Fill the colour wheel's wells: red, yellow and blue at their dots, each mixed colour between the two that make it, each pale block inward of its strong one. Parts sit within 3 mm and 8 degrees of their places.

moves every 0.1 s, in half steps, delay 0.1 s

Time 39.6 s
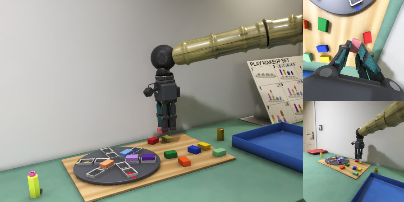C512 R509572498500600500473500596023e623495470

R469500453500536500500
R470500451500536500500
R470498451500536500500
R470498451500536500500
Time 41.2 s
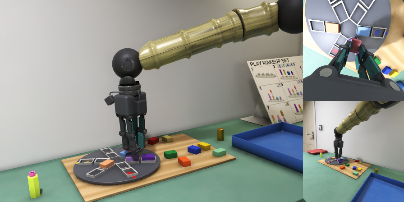C512 R483573457501600500572500570023e599486459

R472506457500536500500
R478510465500534500500
R487512478500526500500
R493508488499514502500
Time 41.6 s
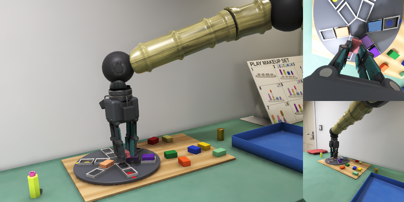C512 R477575449501600500587499549023e593485455

R497502497499506502500
R500500500
hold
hold
R501508498
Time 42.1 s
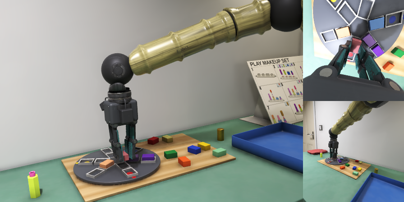C512 R477576448500600499589500545023e592485455

R501518496501498498500
R501526496
R501524498
R500518500
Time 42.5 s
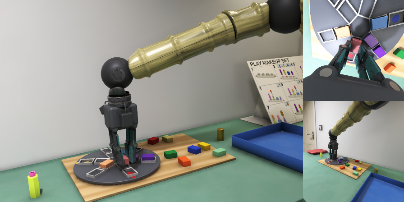C512 R477580448501600500589499546023e590487455

R500510500499500502510
R500506500500500500506
hold
hold
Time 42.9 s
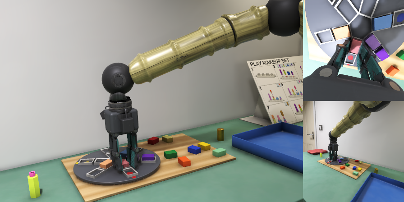C512 R477582448501600499589500546031e590488455

R500496500
R500484500
R504470501
R518458511500496500500
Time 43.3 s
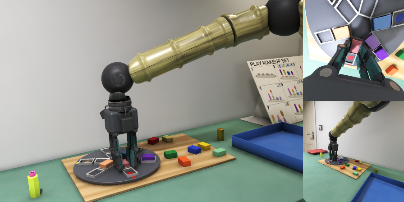C512 R477581448501600500589499546029e591487455

R537454524500494500500
R558466540500492500500
R575480551500490500500
R583494555500490500500
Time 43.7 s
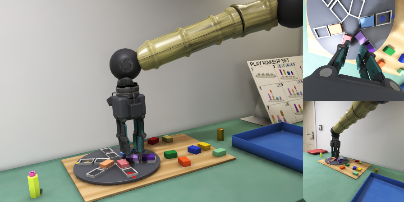C512 R484572453501600500587499550029e599482458

R584498557500490500500
R582498557500490500500
R582498557498490499500
R585500556499490498500
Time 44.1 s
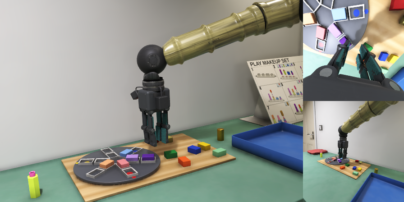C512 R502571465500600500583500556029e618481464

R583504555501490498500
R579510554500490500500
R572516548500492500500e571518515
R553524535501492498500e549520511
